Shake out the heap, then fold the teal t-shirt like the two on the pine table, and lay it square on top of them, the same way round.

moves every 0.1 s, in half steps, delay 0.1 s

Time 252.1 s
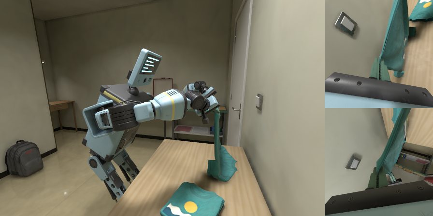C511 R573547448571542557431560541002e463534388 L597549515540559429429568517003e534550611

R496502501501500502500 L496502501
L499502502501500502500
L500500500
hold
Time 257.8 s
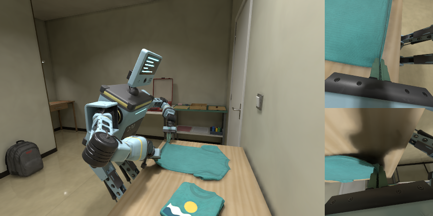C511 R487631476524574563404510526002e443561376 L510633544484581443406506534003e499566647

R483514507499500502500 L483514507
R488510503 L488510503501500502500
R492506502e503502503 L492506502
Re502498501
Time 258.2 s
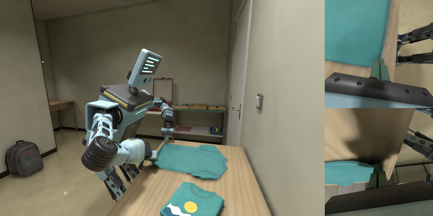C511 R483634477523574563404508526002e442564376 L506637546484581443406505534003e498566648

hold
hold
R500500500
E500502
E500518
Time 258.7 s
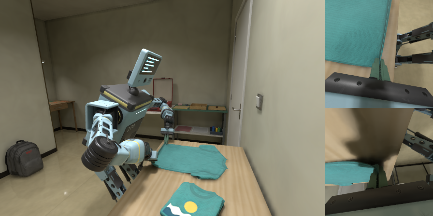C511 R483635477523574563404508526002e442564376 L505637546484581443406505534003e498566648

E500548
E500579
E500599
E500599
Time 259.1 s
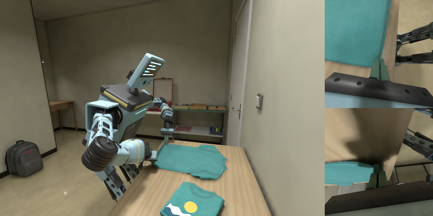C511 R483635477523574563404508526002e442564376 L505637546484581443406505534003e498566648

E500579
hold
hold
hold
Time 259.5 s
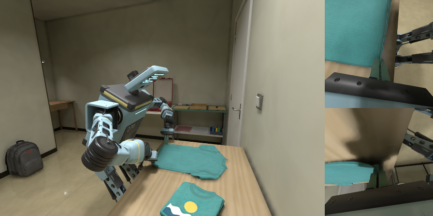C511 R483635477523574563404508526002e442564376 L505637546484581443406505534003e498566648

hold
hold
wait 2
R499500498500500500525 L499500502500500500526
R499500496 L499498504
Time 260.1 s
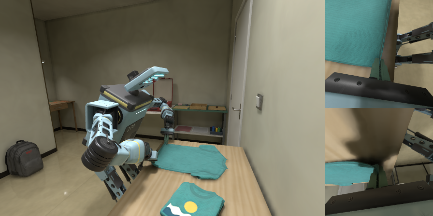C511 R483635477523574563404508526002e442564376 L505637546484581443406505534003e498566648

L499496504
R498500499 L501496502
R496498493 L502494508
R493498483500496500500 L504488515
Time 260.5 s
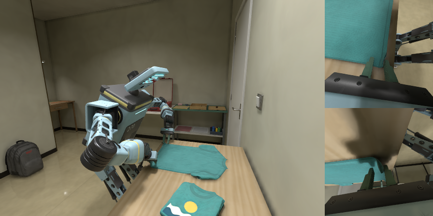C511 R482635476523574563404508526027e442564376 L505636547484581443406505534029e497565649

R488496472500490500500e468482490 L507484525
R485494463500488500500e456482489 L511484532
R484490457500486500500e447482490 L514482536
R485488454498484501500e445486490 L515480537502498499500
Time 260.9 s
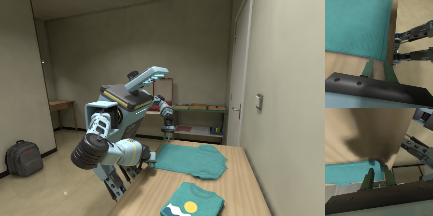C511 R480633470519574564402508519027e435560374 L507633553484581443406505534029e493560651

R492484457492488502500e455492494 L518478534508494500500
R501480460487496504500 L523476529513490501500
R514478461485500504500 L533474520515488500500
R527476461483502505500 L539474514515486500500
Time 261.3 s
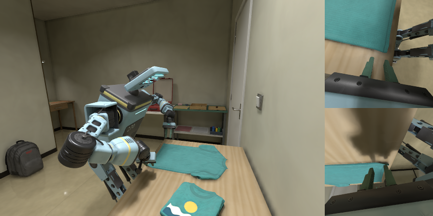C511 R479630460513579560401507512027e425558373 L511628560487584448404503529029e487555654

R532474466485500504500 L541474507515488500500
R534476472487500504500 L538478504513490501500
R531480477490500503500 L535482499509492502500
R525484485492502502500 L526486497506494500500
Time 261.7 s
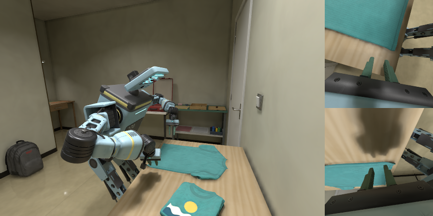C511 R486624453511585551401506512027e427554373 L520622561491589455402500521029e489555653

R518488491 L518490497
R511492495496500501500 L512494499504498499500
R505496496
L502498499
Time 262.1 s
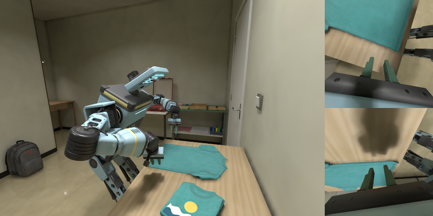C511 R489622451510587548401505512027e430552373 L524620561492590458402500518029e493557652

hold
hold
R504500499499498498532 L496500495501498502522
R507498496499496496500 L495500489501496502500
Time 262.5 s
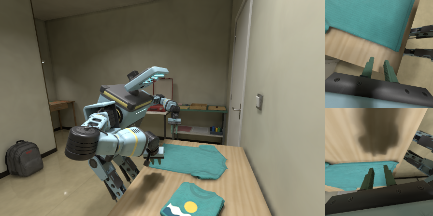C511 R489622451511587548401505512027e430552373 L524620561492590458402500518029e493557651

R512494492496494495500 L492498477503490503500
R520492490494490493500e513484501 L488498466505486505500
R529490486493484491500 L485498454508480506500e546522473
R536488480491482490500 L483496445510476507500
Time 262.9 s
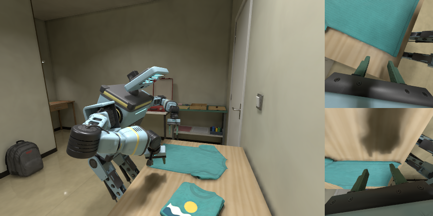C511 R493621449512588546401510506059e431550373 L521620555493591460401496510051e497560649

R540486479490480486500 L478496436513472509500
R542488478490478486500 L474498430513470509500
R546488477487478485500 L474498428513468509500
R548488478487478485500 L473498431511468511500
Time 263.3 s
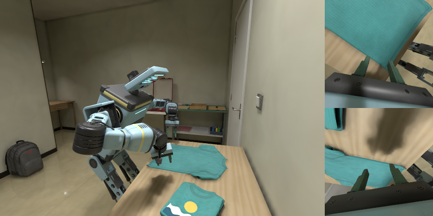C511 R502618445513590541403519489059e436548374 L516619541495594467401490488051e512567638

R549490480489478484500 L473500431511468511500e570530408
R549492480490476486500 L472500429513468509500
R549494480488478487500 L472500429513468509500
R549496480487478485500 L471500427513468509500
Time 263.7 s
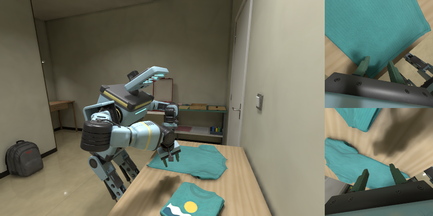C511 R512616440516592536409528470059e441547376 L510619525495597475408486464051e528574617

R547498483488474487500 L470502429511470509500
R549500482489472489500e535490513 L470502429510470506500
R550500484487472489500e537490515 L470502429509470502500
R549500482485470492500 L468502430509470502500e511508389
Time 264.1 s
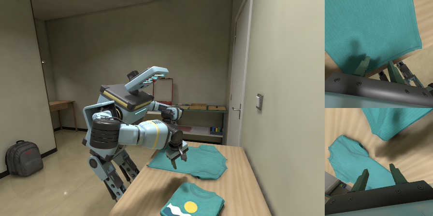C511 R523615436519593531420533450059e448546378 L504619510495598482420485442051e536579593

R549502482485470492500 L464504431509470502500e501506392
R552500486487470491500 L464504429508470500500e493504394
R550508486485470492500 L460510432509470502500e485510394
R552504486485468492500 L460506430508470500500
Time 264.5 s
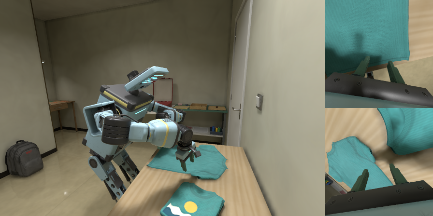C511 R534616433517595526436531430059e457545382 L496620494498599488435490425051e537581569

R553506487485468492500 L460508432508470500500e477498403
R553506489485470492500 L458508433509472502500e479480408
R551506488487472491500 L460508436509474502500e475480418
R547506489488474493500 L464508444506474500500e470494428
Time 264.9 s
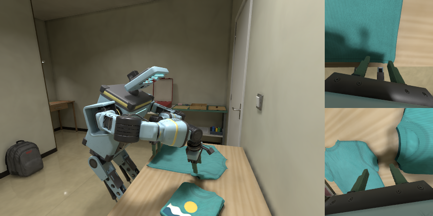C511 R546617431518596520456526414059e466545387 L487622479499600495453495412051e532580547

R539506491490480494500 L468508453506478500500
R530508496492484494500 L475506463504484501500
R522504496495488495500 L485504475502490499500
R512502499 L490504486
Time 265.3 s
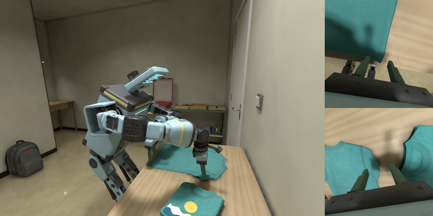C511 R553619429519597516470521407059e472547392 L481623470500600499467499406051e526580534

R506500500498498499500 L496502493500498500500
hold
hold
hold
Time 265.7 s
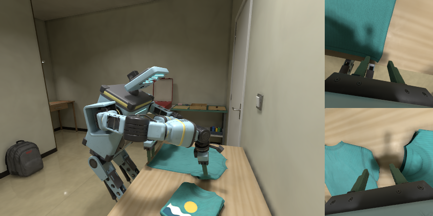C511 R554619429520597515472520406059e473547393 L480624469500600500468500405051e524580532

R501502504501500502482 L500500500500500500491
R505508509500500506500 L498504501502500499500
R508518514497500511500 L496510501504500499500
R512528520495502514500 L494518502504500499500
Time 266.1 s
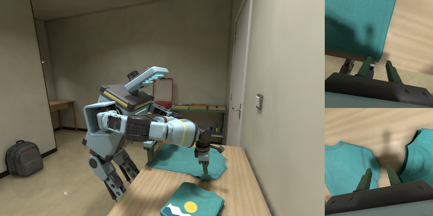C511 R555620430517597515472519406041e475548394 L480624469500600501468501405042e524580531

R510538520495502518500 L495526504506500498500
R507546517493502521500 L495534504506500498500
R505550511 L494538502504500499500
R502548508 L496536501
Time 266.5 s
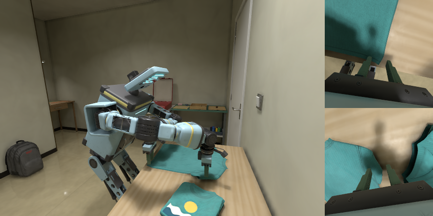C511 R557629434504599511469511406041e483552403 L479631469501600505468505405042e522582530

R501536502500500500500 L498528501
R500522500 L498518501
R500510500 L498508501
L500502500
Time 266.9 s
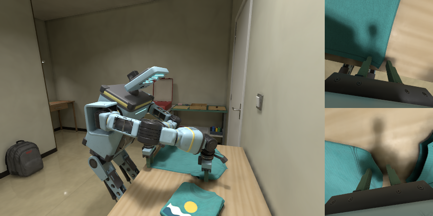C511 R557636435503599511468511406041e485556405 L478636469501600505468505405042e521585531

R500500500
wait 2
R500502500 L500502500
R500504500 L500504500
R501506502 L500506500
R501506502 L500506500
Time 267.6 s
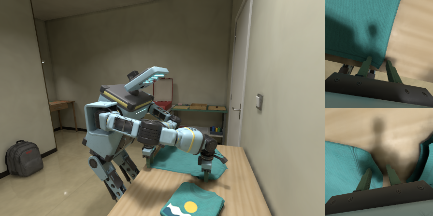C511 R557636435504599511468511406041e485557405 L478637469501600505468505405042e521586531

R500506500 L500504500
R500506500 L500504500
L500506500
R501504502 L500506500
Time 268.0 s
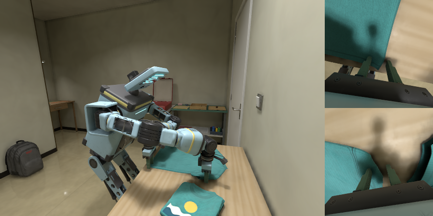C511 R557638435504599511468511406041e485558406 L478638469501600505468505405042e521586531

R500506500 L500504500
R500506500 L501504502
R500506500 L501506502
R501506502
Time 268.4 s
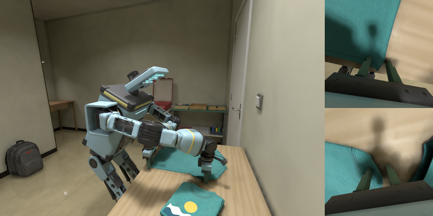C511 R557639435504599511468511406041e486558406 L478638469501600505468505405042e521587531

R500506500
R500506500
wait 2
R501506504500500500488 L501506504502500499488
R505504509 L503504510
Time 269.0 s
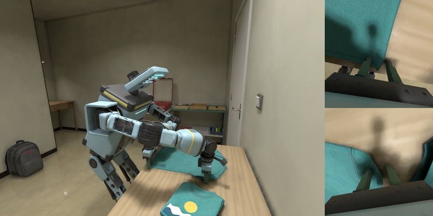C511 R557639435504599510468511406041e486559406 L478638469502600504469505405042e521587531

R505504511 L503504512
R502502508
hold
hold
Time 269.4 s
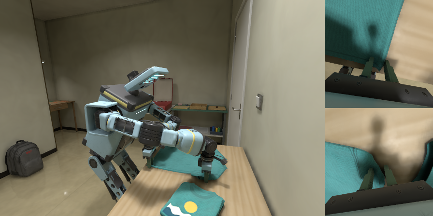C511 R558639436503599510468510406030e486559407 L479638471502600505468505405029e521587532

hold
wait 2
R501502504500500500488 L504504505500500500490
R505502509 L505504511
R505502509 L505504511
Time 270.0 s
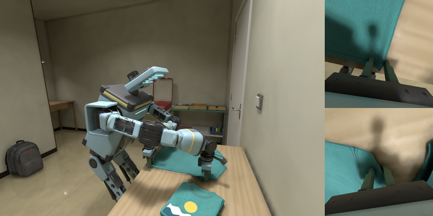C511 R558639437504599510468511406019e486559407 L479638471502600505468505405029e522587532

hold
L501504502
L500504500498498501493
hold
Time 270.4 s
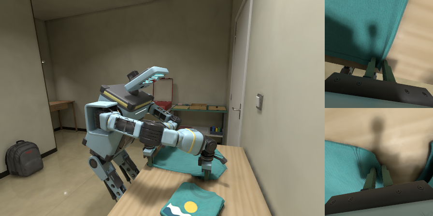C511 R558639438504599510468511406018e487559408 L479638472502600505469506405016e522587533

hold
hold
R501504504500500500491 L501504502501500502492
R503504510500500500491 L502504508501500502492
R503502510500498500491 L503504510500500500495
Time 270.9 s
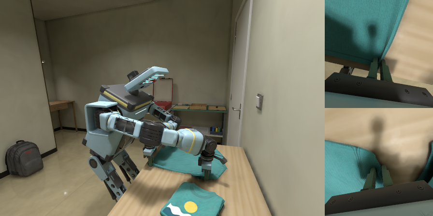C511 R558639438504599510468511406018e487559408 L479638473502600505469505405007e522587534

L502504508
hold
R500504500
R499504498501500502495
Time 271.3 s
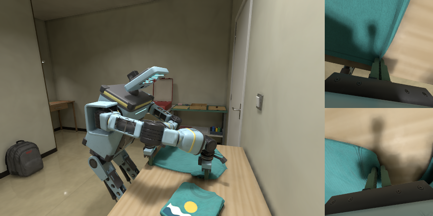C511 R559639440504599510469511406008e488559409 L480638474502600505469505405003e523587535

hold
hold
hold
R501502498498502501500
R501498498496502499500 L501502502498502501500
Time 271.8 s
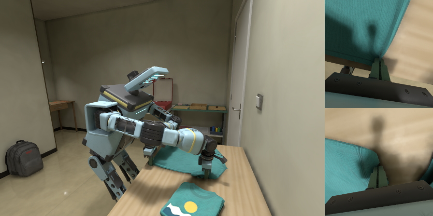C511 R559639440503599511469511406002e488559409 L480638474502600505469505405003e523587535

R499492498496500499500 L501498502
R500486500496500499500 L501494502497500503500
R502480501493500498500 L501490502495500504500
R503476503491500498500 L501488504492500502500
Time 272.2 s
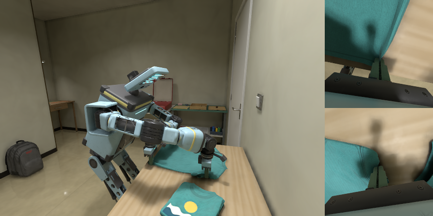C511 R559637440504600508468508406002e488558409 L480637474500600503469503405003e524587536

R502470508491500498500 L504484505492500502500
R503468510491500498500 L504480507490500503500
R506466513489500499500 L503478510490500503500
R507468519489500497500 L503480512488500503500
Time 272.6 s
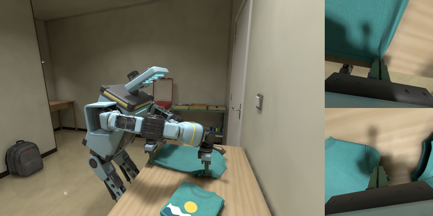C511 R559630441506600501468502405002e488553410 L480634475499600496469496405003e526587539

R506470523489500497500 L506480513489500505500
R506474523489502499500 L506482515489500505500
R509476526491502498500 L505484517490500503500
R510478528491502496500 L505486517490500503500
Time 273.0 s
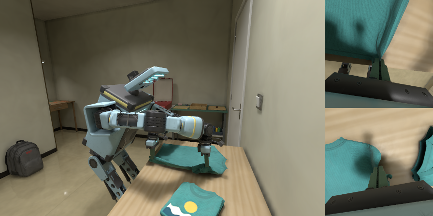C511 R561624446507599493468495405002e491548414 L481629478496599488469487406003e529587546

R510480530489500497500 L505488517488500503500
R510482530489500497500 L505490519489500505500
R511488532491502496500 L508492521491500505500
R510492530491502498500 L508494521490500503500e511498539
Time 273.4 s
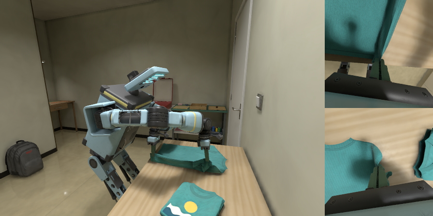C511 R563620453510598485467489406002e494545421 L483627483493598480469479407003e531588553

R510494528491500498500 L505496519492500502500
R509496525493500498500 L504498515492500502500
R505498519493500498500 L503500512494500502500
R504498515 L505500509494500502500
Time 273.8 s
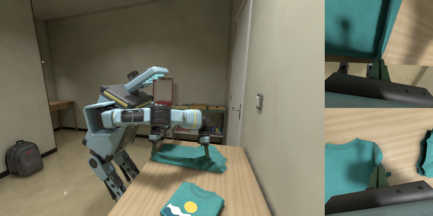C511 R565619459511597480466484407002e497544428 L484626486492596474470473409003e533588561

R505498511498502499500 L504498505
R504500507 L502500506
R501502502498500501500
hold
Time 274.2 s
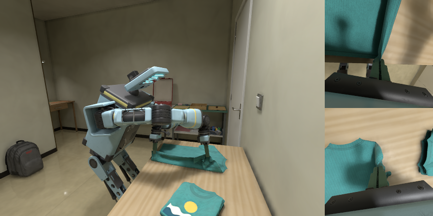C511 R566619461512597478465483408002e498544431 L485626488491596472470471409003e534588565

R500500500
hold
hold
hold
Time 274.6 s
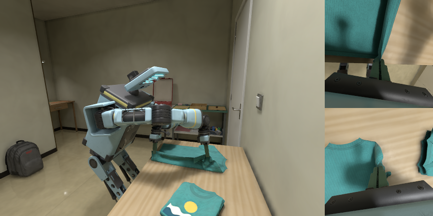C511 R566619461512597477466482408002e498544431 L484626488491596473470471409003e534588565

R501500502 L500500500499500502500
R502500506 L501500504
R504500513 L502500508496500501500
R505502519499500498500 L503500510494500502500
R506504523e503498520 L504500513492500502500
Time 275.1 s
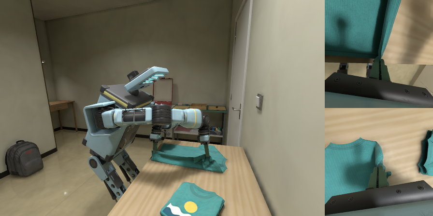C511 R566619462512597477466482408002e498545433 L485626488490595471470470410003e534589567

R509506526499500498500e505500526 L505500517490500503500
R510508530499500496500 L507504519488500503500
R509512533497500497500 L507506519489500505500
R510514530495500497500 L507508517489500505500
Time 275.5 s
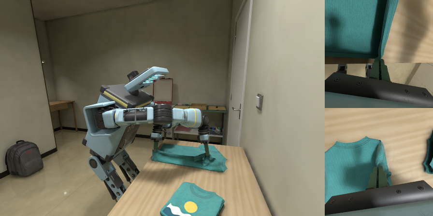C511 R568620468514596477465483408002e500545438 L486626492488593465470463412003e533590575

R510520528493500498500 L505512517488500503500
R509524526491502496500 L505516517488500503500
R509526525491502496500 L505516517488500503500
R508528521491502496500 L506518513488500503500
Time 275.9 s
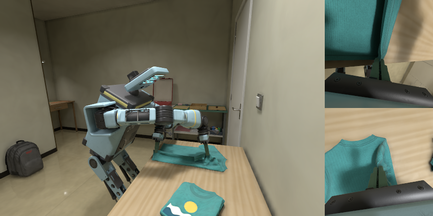C511 R570624475516595472464479409002e502549446 L487629496485589457472455415003e531593586

R506530515491502496500 L505520511489500505500
R503530512491502496500 L502518508489500505500
R503528510493502496500 L502518506490498503500
R504524505493502498500 L501516504492498502500
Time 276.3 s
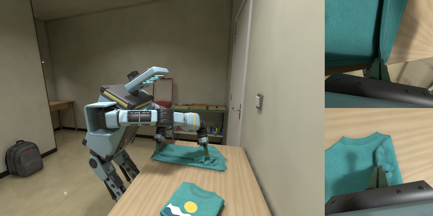C511 R571630478517592466462474411002e502554455 L488633498482585450473447420003e528595596

R503520503 L501512502492500502500
R501514502498500499500e500518506 L501508502
R500508500498500499500e498516499 L500506500498500501500
hold
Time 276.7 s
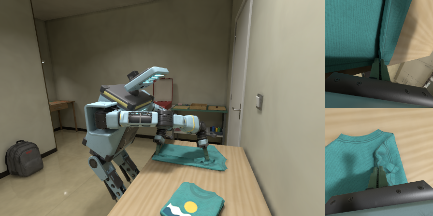C511 R572635479518591462461471412002e502559458 L488635499482582446474443422003e525597601

hold
R500500500
hold
R500500500500500500518 L500498500500500500518
L501498502
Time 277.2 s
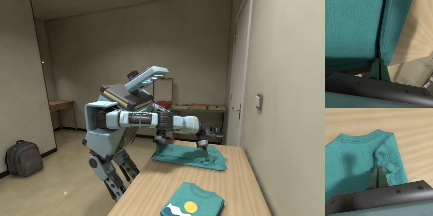C511 R572635479518591462461471412002e502560458 L488636499482582446474442422003e525597601

R500498500 L501498504
hold
R501498502 L501500504
R501496502 L502498508
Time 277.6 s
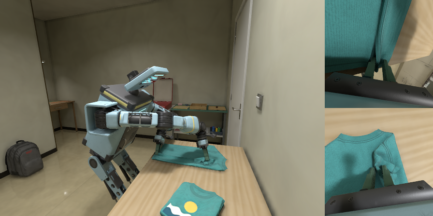C511 R572635479519591462461471412020e502560458 L488635499482582445474442422020e525597602

R501492504 L506494513
R500484506 L509490518
R498478509 L510488522e503476526
R498474509 L513486525
